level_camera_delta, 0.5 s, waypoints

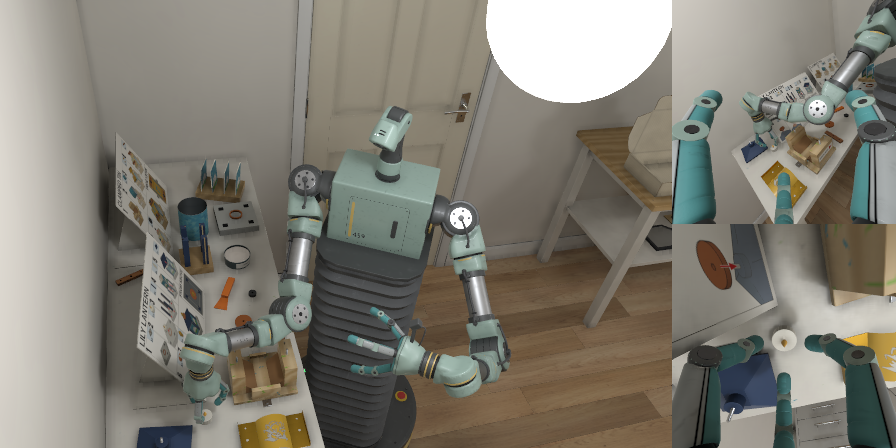R -221 1429 901, 0 100 0, 83 0 -55, 54, tips 0 -35 146, 31 18 146, -30 17 147. L 160 1125 904, -90 7 42, 40 -21 89, 142, tips 0 82 147, 71 -41 147, -71 -41 147. Base. Camera 1491, 6 65 76, 100 -9 0

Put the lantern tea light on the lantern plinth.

R498519502500482499493t500503500i496498499m504498499 L500500500500500500500 B500500500
